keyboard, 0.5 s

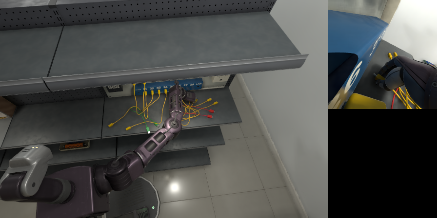R 174 937 626, 8 96 25, 100 -7 -3, 9, tips 12 30 104, 18 52 105, 4 51 105, -10 47 102, -23 48 92. Base. Camera 2001, -1 87 50, 100 1 0

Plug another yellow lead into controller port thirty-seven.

> r6 w1 x9 thumb 0 2 -1 index 0 -2 -1
